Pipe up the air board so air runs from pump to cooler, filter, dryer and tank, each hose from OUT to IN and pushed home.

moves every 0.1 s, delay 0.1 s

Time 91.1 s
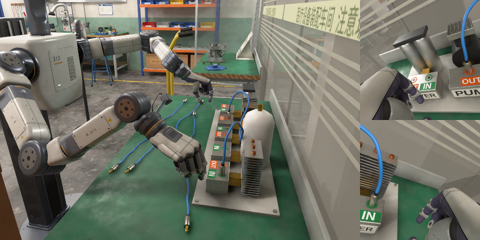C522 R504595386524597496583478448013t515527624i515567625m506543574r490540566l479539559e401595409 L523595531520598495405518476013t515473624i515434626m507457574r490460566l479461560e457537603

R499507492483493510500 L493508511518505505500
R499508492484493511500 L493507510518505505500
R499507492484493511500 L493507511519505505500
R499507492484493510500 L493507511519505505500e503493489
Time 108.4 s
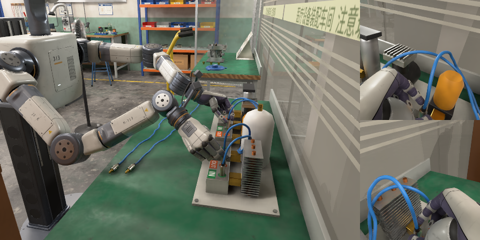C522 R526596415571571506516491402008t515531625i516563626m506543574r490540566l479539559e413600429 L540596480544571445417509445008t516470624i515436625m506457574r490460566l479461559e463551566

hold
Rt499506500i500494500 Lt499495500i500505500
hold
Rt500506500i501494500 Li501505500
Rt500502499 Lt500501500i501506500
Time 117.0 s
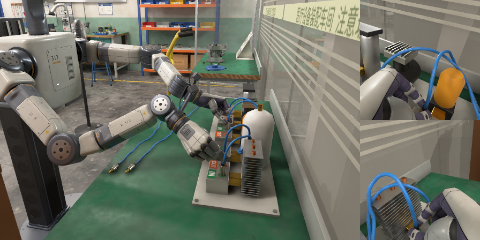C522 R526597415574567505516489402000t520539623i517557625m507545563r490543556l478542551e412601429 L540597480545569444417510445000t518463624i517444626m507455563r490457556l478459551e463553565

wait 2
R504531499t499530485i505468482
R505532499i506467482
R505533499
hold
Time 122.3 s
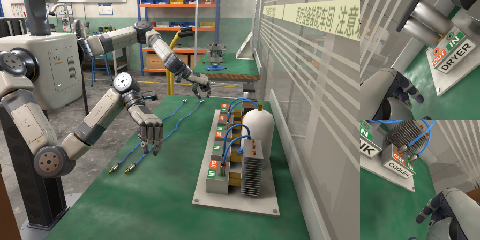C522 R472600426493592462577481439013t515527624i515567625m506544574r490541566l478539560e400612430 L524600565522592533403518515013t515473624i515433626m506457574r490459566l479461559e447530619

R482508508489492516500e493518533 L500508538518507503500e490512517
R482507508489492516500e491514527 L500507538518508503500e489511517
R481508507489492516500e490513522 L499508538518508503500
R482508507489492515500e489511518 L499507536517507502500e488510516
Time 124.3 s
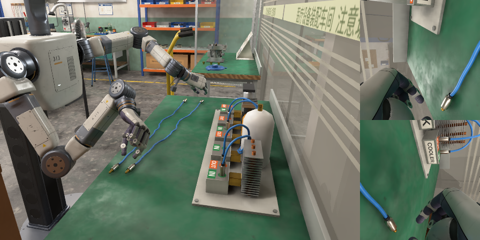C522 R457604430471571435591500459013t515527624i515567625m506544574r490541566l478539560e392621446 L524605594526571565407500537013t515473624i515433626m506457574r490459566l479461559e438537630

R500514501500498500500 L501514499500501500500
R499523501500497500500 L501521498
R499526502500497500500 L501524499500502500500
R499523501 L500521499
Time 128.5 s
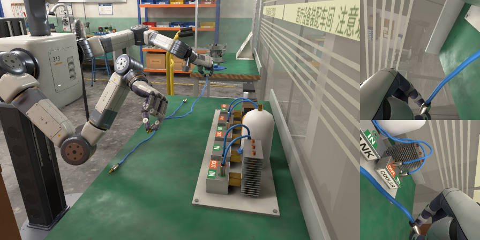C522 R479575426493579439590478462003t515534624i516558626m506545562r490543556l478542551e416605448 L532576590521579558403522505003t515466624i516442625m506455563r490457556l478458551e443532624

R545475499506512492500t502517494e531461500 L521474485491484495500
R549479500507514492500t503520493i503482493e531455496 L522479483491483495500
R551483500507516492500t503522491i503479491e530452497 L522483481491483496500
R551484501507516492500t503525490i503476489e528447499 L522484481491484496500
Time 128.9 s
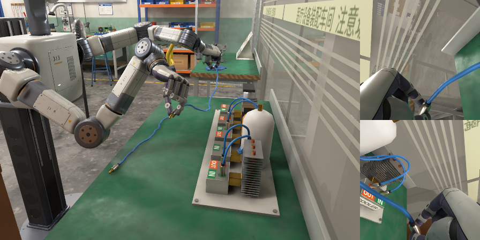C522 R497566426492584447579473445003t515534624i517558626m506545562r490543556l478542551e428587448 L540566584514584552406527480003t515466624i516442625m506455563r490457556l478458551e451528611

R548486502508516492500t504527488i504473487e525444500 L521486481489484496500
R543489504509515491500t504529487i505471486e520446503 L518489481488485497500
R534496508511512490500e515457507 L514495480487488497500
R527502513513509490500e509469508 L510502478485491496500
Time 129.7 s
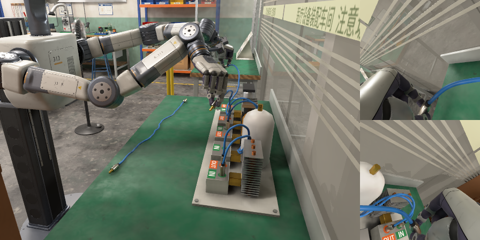C522 R523565436501598478552480417002t515535624i517558626m506545562r490543556l478542551e438562451 L550565565510598519420519443003t515466624i516442625m506455563r490457556l478458551e459530593

R511516521516504489500t503514496i501486495e498507499 L501515476481496496500
R511516521516504489500e498508498 L501515476481496495500
R509517520515503488500e496515495 L500517477481497495500
R508518519514502487500e494520492 L500519479481499495500
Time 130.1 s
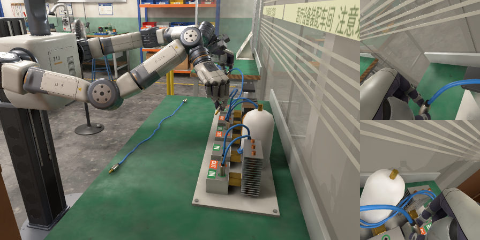C522 R528571445516599499545492411003t515534625i516559626m506545562r490543556l478542551e437566451 L551571555515599495424508436003t515466624i516441625m506455563r490457556l478458551e459535595

R505522518513499486500e491529489 L498521481482501493500t502486496
R503523517512497486500e486536490 L496523484483502491500
R500526515511496485500e482543491 L494524486484504490500
R499526514511495484500e479543489 L493525487484505489500
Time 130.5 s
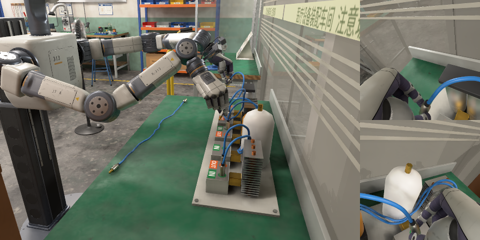C522 R531578452531594514545498411003t516534625i516559626m506545562r490543556l478542551e434575448 L551578547523594474424501435003t515466624i516441625m506455563r490457556l478458551e458541600

R498527513510494483500e476541484 L492526488485506489500
R498526514510494483500e474536481 L492526488485505489500
R498524513509495485500e476528480 L493524489486505490500
R499521511508496488500e480521482 L495521491487504491500
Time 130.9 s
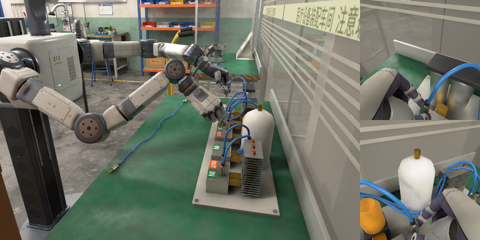C522 R531588458550582529551500414003t516534625i516559626m506545562r490543556l478542551e425591442 L548588542534582454420500441003t516466624i516441626m506455563r490457556l478458551e454550610

R499515508505497491500e485513485 L496515493491504493500
R499511505504498494500e490508489 L497510495494503496500
hold
R500502501501499499500 L499502500
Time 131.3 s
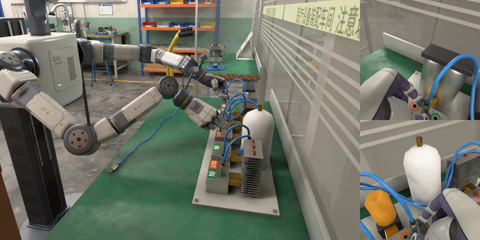C522 R531595462559571538555500416003t516534625i516559626m506545562r490543556l478542551e418597436 L546594538538571441416500445003t516466624i516441626m506455563r490457556l478458551e451557614

hold
R500500500
hold
R502500500 L502500498
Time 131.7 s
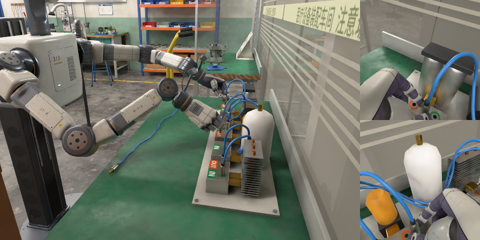C522 R531595462559571539555500417003t516534625i516559626m506545562r490543556l478542551e418597436 L546594538538571441416499445003t516466624i516441626m506455563r490457556l478458551e451557614

R506501502t500514495 L504501495
R511502505 L507503490
R515504507 L509505487
R515505507 L509506486
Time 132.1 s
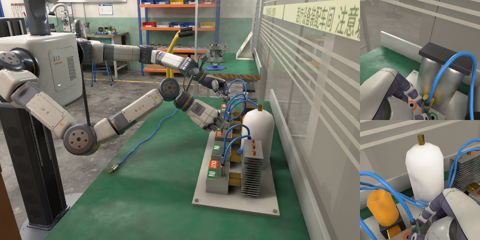C522 R534595463559571539555500417003t516534624i516559626m506545562r490543556l478542551e421595438 L548595535538571441416499445003t516466624i516441626m506455563r490457556l478458551e453558611

R512505505 L507506489
R507505503 L504506493500499499500
R503505501 L502505497
R501505500 L501505499
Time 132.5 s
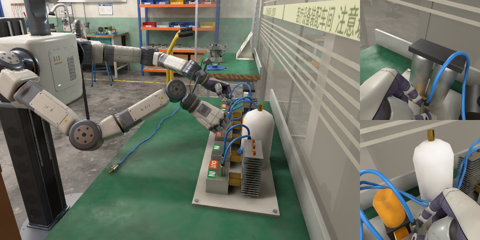C522 R538597465559571539555500417003t516534624i516559626m506545562r490543556l478542551e422594441 L551598532539571441417500445003t516466624i516441626m506455563r490457556l478458551e454559607

R500505500 L500504500e500498500
L500503500
R500503500
Lt499486495i502513496
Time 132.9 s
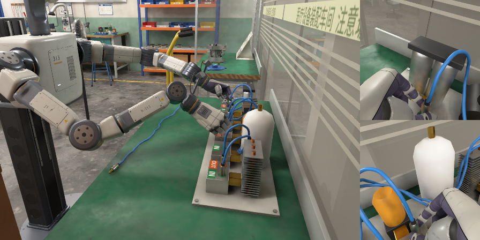C522 R538599465559571539555500417003t516534624i516559626m506545562r490543556l478542551e422595441 L551599532539570441417500445003t516466624i516441625m506455563r490457556l478458551e454559607

hold
hold
hold
R500502501499500499500t500516495i503484494 L500502499501500499500t499486495i503516494
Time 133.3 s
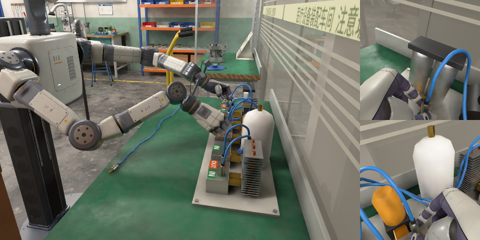C522 R538599465559571539555500417003t516535624i516559626m506545562r490543556l478542551e422595441 L551599532539570441417500445002t516465624i516440626m506455562r490457556l478458551e454559607

R499503501498500499500t499516494i503483493 L499503499t499485495i503517494
R499504502498500499500t500518493i504481492 L499504498501500498500
R500504502498500499500t500522492i504478491 L499504498501500498500t500481493i504520492
Rt501525490i504474489 Lt500478491i504523490
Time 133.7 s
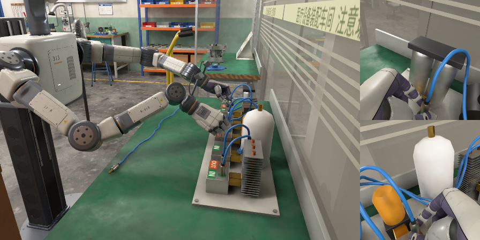C522 R537599465560571538555498417002t516535624i516559626m506545562r490543556l478542551e421595441 L550599531541570442417502444002t516465624i516441626m506455562r490457556l478458551e454559607

Rt501528488i503471486 L500504499501501500500t501475489i504527488
R501504500499499499500t502530486i504468484 L501504499501501500500t501472487i502529485
R501505500498498499500t503533484i506465481 L501505499501502499500t503469485i506532483
R501508500497495498500 L501508499502505497500t503468484i507534482
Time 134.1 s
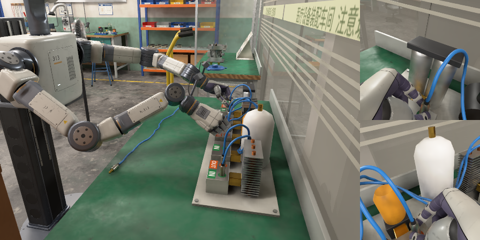C522 R537599466561570537556495417001t516536624i516559626m506545562r490543556l478542551e421596440 L550599531541570442416504445001t516464624i516441626m506455562r490457556l478458551e454560607

R502510499496493498500 L501510500503507496500
R502511499496494498500 L501511500503507497500
R502510499497495499500 L501511499502505498500
L501510499502503499500
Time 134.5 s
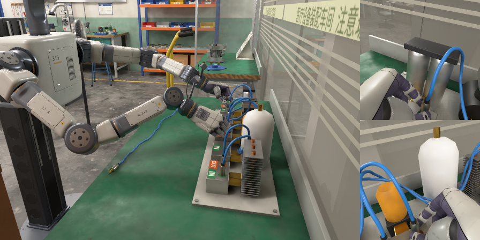C522 R537601466561570539562489422001t516536624i516559626m506545562r490543556l478542551e419597438 L550600531541570441413510452001t517463624i516441626m506455562r490457556l478458551e453561608

R502507499499499500500
L501506498
L501506498500501501500
hold
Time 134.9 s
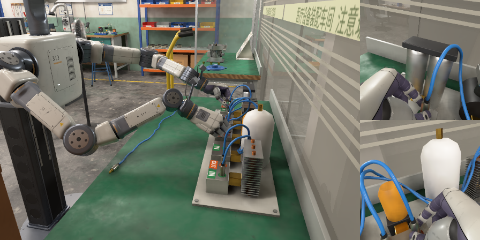C522 R537601466561569539563488423001t516536624i516559626m506545562r490543556l478542551e419598438 L550601531541570441412512454001t517464624i516441626m506455562r490457556l478458551e453561609

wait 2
R502505499 L501505499t500469485
R501504499t501525489i505473487 L501503499t500476489i505527488
R501501499t500509497i501490497 L501500499500499500500t500491497i502509497
R500498499500501500500t500499500i500501500 L501497500t500501500i500499500
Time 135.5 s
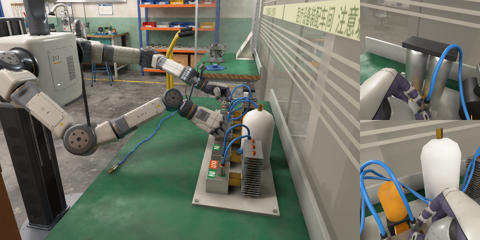C522 R537601466560570539563488423002t516536624i516559626m506545562r490543556l478542551e419597437 L550601531540570441412511454001t517464624i516441626m506455562r490457556l478458551e453561609

R501494500501502500500t500497500i499503500 L501494499500498500500t500503500i499497500
R501491500501502501500t500496500i499504500 L502491499499498501500t500504500i499496500
R501489500501503501500i500503500 L501490499499498501500
R500490500501503502500i500503500m500500501r500500501 L501491500499497502500
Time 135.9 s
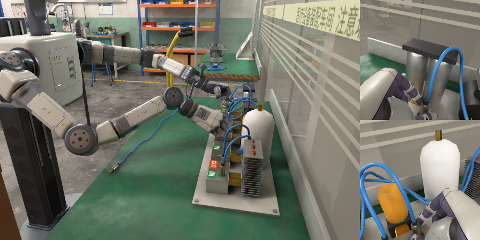C522 R537598466561570538561489422007t516532624i515563626m506545562r490543556l478542551e420596438 L551598531541570441413511452007t517468624i515437626m506455562r490457556l478458551e453560608

R500493500i500501499m500500502r500499502l500499501 L501493499t499501500i500500499m500501505r500500503l500502504
R501495500500501501500m500498507r500498506l501498505e504495498 L501495499500498501500m500501504r500501504l500501503
Rt499500500m500497506r500499504l500499504 Lm500501508r500502507l501502506
R500499500500501500500i500499500m500499507r500499506l501499506 Lt499501500m500500505r500501504
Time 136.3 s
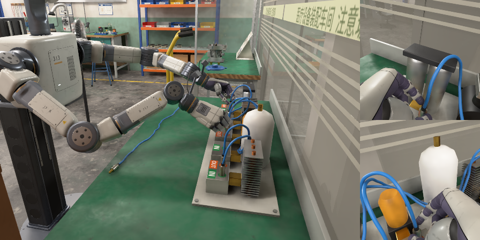C522 R537596466561571537559491420008t516531624i515564625m506544567r490541559l478540553e421595438 L551596531542570443414509449008t516469624i515436625m506456566r490458559l478460554e454559608

Rr500499505 Lr500500504l500500503
Rm500501504r500499505l501499504 Lm500500502r500500502l500500502
Rr500500502l500500502 Lm500500502r500500502l500500502
Rm500500502r500500501 Lm500500502r500500502
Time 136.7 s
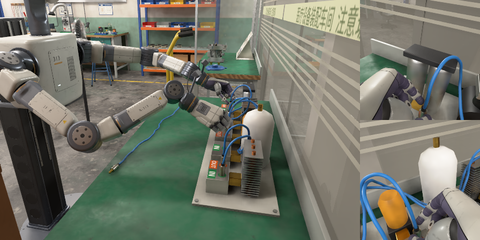C522 R537596466561570537559491420008t515531624i515563625m507543572r490540565l479539559e421595438 L551596531542570443415509449008t516470624i515436625m506457571r490459564l478460558e454559608

Lm500500502r500500502
R501500500 L501500500m500500502r500501501
Lm500500502r500501501
Rt500504500i500495500 Lt499497500i500504500
R500500499
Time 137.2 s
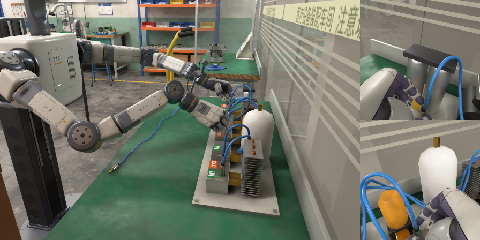C522 R538596466561570537559491420008t515531624i515563625m507543574r490540566l479539559e421595439 L551596531542570443414509449008t516470624i515436625m506457574r490460566l478461559e454559608

Ri501495500
Rt500504500i501495500 Lt500497500i500504500
R500500500t500499500i501495500 Li500504500
Rt500501499i500497499 Lt500502500i500504500
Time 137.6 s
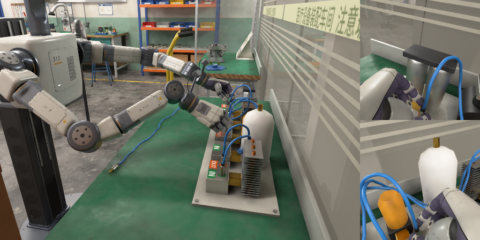C522 R538596466561570537559491420002t515534624i516558626m507543574r490540566l479539559e421595438 L551596531542570443414509449003t515467624i516441625m506457574r490460566l478461559e454559608

Rt501506498i501494497m500500499r500500499l500500499 Lt500501500i500501500
Rt501511497i501491496m500500497r500500497l501500497 Lt501496499i501504499m500500499r500500499
Rt501511497 Li501504498m500500497r500500497l501500497
Rm500500497r500500497 Lt501494499i501505498
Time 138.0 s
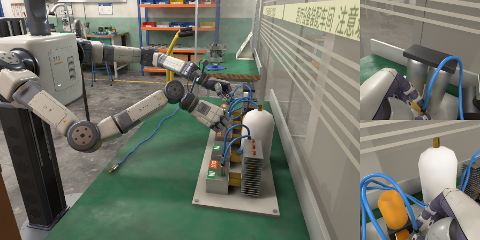C522 R538596466561570537559491420001t516534624i516556625m507543573r490540565l479539558e421595438 L551596531542570443415509449003t515467624i516442626m506457574r490460566l478461559e454559608

R500502500i501491497m500500497r500500497l500500498 L500502499t500496499m500500497r500500497e501497499
R501505500m500500497l500500498 L501505499t500496499m500500497r500500497l500500498
R501508500i502490496m500500497r500500497l500500498 L501508499m500500497
R501511500t500510497m500500497r500500497l500501498 L501511500t500495499i501505499m500500497r500499498l500499498
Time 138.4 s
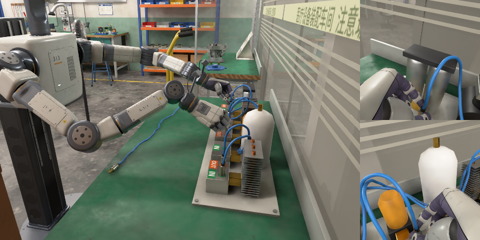C522 R538596466561570537559491420000t516535624i516556625m507544569r491540561l479539555e421595439 L551596531542570442414509449001t516466624i516443625m506456570r490460562l479461556e454558607

R502512500m500500497l500501498 L502511500t499494498i501506498m500500497r500499498l500499498
Ri501490497m500500497r499501498l500501498 L502511500t499493498i501508497m500500497r500499498
L502510499t498492498i501510497m500500497r500499497l500499498
Rm500501498r500501498l500501498 Lt498491498i501510497m500500497l500499498
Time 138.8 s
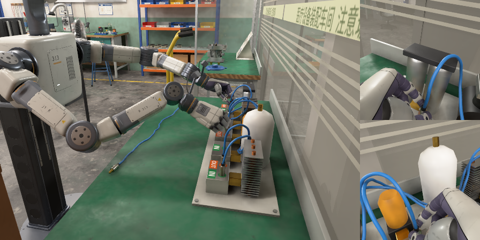C522 R537596466562569537559490420000t517536624i516556625m507544565r490541558l479541552e421595439 L551596531543570442415510449001t517465624i517443625m507456566r490459559l479460554e454559607

Lt497491497m500499498r499499498
R502511500t499512496i502487495r500502499 Lt498488496i502514495
R502514500t500522492i504478490l500500501 L502513499t499479491i504523489
R503517500t502528488i506472486l500500501 L502516499t500473488i505529485r500499499
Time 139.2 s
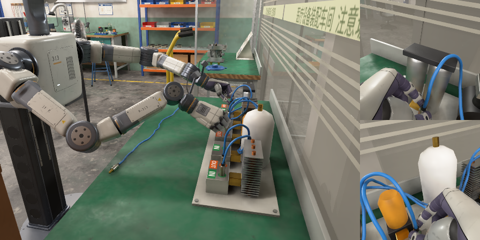C522 R537596466562569537559490420000t517536624i516556625m507545564r490541556l478541551e421595439 L551596531543570442415510449000t517464624i517443625m507455564r490458557l478459552e454559607

R503520501t501528487i505472485 L501520499
R503523501i505471485l500500499 L501523500m500500499l500500499
R503525501m500500499 L502525500t501473488
R504524500 L502526500
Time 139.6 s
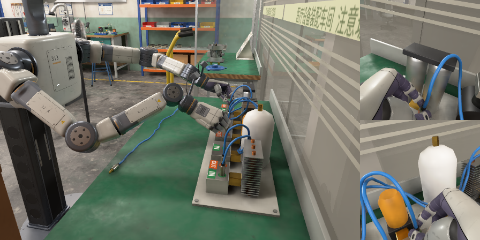C522 R537598466563569537559490420000t519538623i517556625m507545563r490543556l478541551e420596439 L551597530543569442415511449000t518463623i517443625m507455563r490457556l478459551e454560607

R504523499
hold
hold
hold
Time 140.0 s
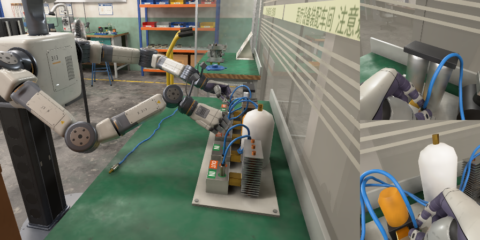C522 R537598466563568537559489420000t519538623i517556625m507545563r490543556l478541551e420596439 L551598531544568442415511449000t519463623i517444625m507455563r490457556l478459551e454561607

R503520499 L503519499
R503517499 L503516499
R503511499 L502510499
R502505499t500526488 L501504500
R502500499t499518492i503479490m500500502r500499502l501500501 L501499500t499481492i503520491m500500502r500500502l501500501
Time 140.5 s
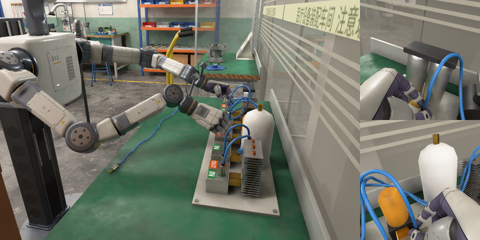C522 R537598466562569537559490420000t519538623i517556625m507545563r490543556l478541551e421596439 L551598531543569442415510449000t519463623i517444625m507455563r490457556l478459551e454560607

R501496499t497502499i500497498m500499507r500497504l501499503 L500496500t497497498i500503498m500500504r500503504l501502506e500492502
R500495499t497491501i499509500r500498508l501498507 L500494500t497509501i499491501m500502508r500502508l501502505
R499495499t498490501i499512501m499499509r500499507l500498505 L500494501t497511501i498489501m500501509l501502507
Rt498490501i498513501 L499496502t498511501i498488501r500500505
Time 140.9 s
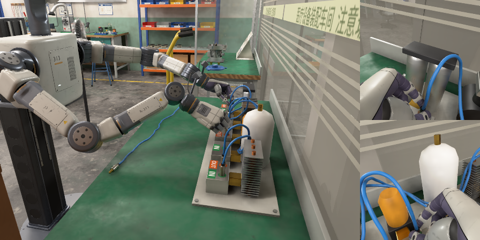C522 R538596466561570537559491420003t516533624i516559624m507544569r490540562l479540555e421595439 L551596531542570443414509449003t516466624i516441625m507457569r490460562l479461556e454558608

R499498500t499495500i499505500r500500502l500500502 L498499502t499505500i499495500l500500502
R496498498t500499500 L496498505t500501500m499500502l500500501
R491496495r500500501 L492496510t500499500i500501500r500500501
R482493492i500499500l501500502e491503482 L483491516
